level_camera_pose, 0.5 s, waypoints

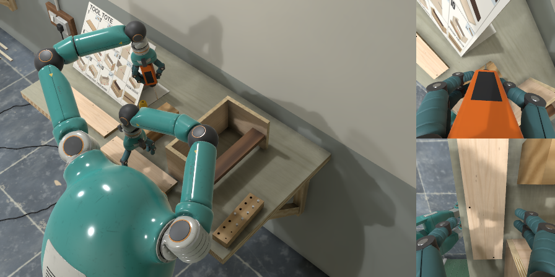R -297 1548 1248, 0 100 0, 67 0 74, 102, tips 0 -60 145, 12 59 146, -12 59 146. L -253 1381 1501, 9 99 12, 99 -11 12, 35, tips 0 26 145, 12 -26 146, -12 -26 146. Base. Camera 1605, -2 76 65, 100 3 0
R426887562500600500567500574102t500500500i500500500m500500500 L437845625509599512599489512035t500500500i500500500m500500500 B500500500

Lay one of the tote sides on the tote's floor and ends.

R424892564500600500568500574101 L437845625509599512599489512020t500463482i500528490m500531487
